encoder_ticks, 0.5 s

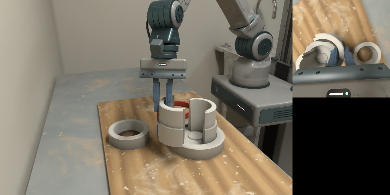R joints -8 35 36 91 -16 46 -22, 543 355 139, 11 26 -96, 93 -37 1, 16. Torso joints 504. Base. Camera 703 919 416, -19 -90 -39, -97 22 -3
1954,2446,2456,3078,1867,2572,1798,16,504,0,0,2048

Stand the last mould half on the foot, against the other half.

2010,2394,2499,3190,1890,2532,1730,0,504,0,0,2048
